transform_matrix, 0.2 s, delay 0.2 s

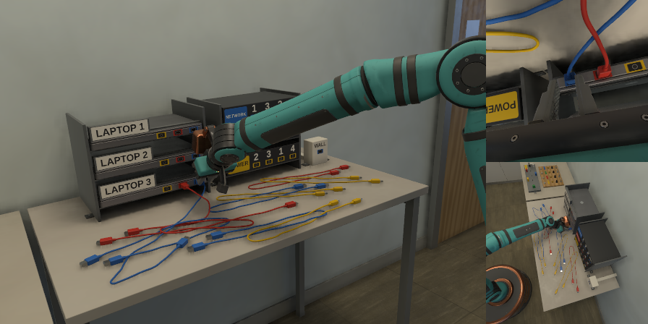R 781 453 67, 76 9 -64, -11 99 0, 24. Camera -329 789 471, 88 -37 -30, -40 -92 -5
matrix: -0.639 -0.110 0.761 0.781 -0.068 0.994 0.086 0.453 -0.766 0.003 -0.643 0.067; gripper: 0.024

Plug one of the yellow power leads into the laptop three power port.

matrix: -0.569 0.461 0.681 0.722 0.300 0.888 -0.349 0.374 -0.765 0.005 -0.644 0.090
